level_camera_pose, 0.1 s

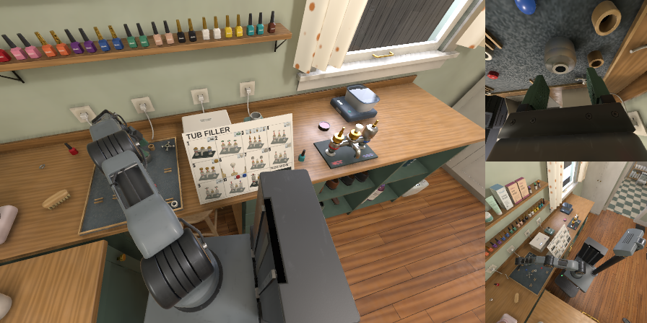R -455 664 592, 33 94 10, -30 0 95, 65. Base. Head -95 52. Camera 739, 0 79 62, 100 0 0
R386666398533594510470500595065 B500500500 E500500

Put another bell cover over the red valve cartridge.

R386667397 E501500
